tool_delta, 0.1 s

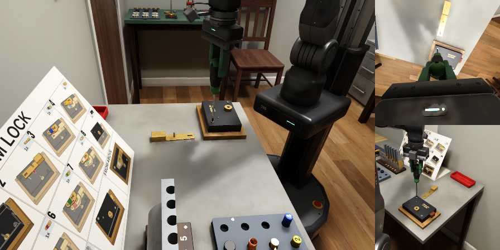R 90 268 636, 0 100 0, -48 0 88, 31. Base. Camera 489, 2 58 81, 100 -3 0

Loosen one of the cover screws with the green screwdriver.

R499499500500499500490 B500500500
